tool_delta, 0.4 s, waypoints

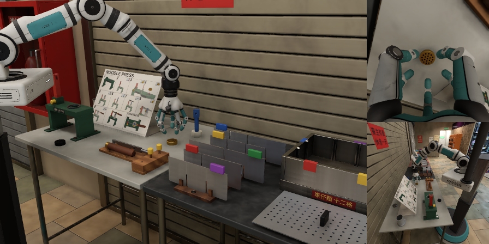R -65 541 1544, -1 100 -1, -53 0 85, 70, tips 0 -43 146, 40 -13 147, 25 35 146, -25 35 147, -41 -13 146. Base. Camera 615, -1 31 95, 100 2 0

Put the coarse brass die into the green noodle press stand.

R498500505500499500501t500499499i500499500m500500500r500500500l500500500 B500500500
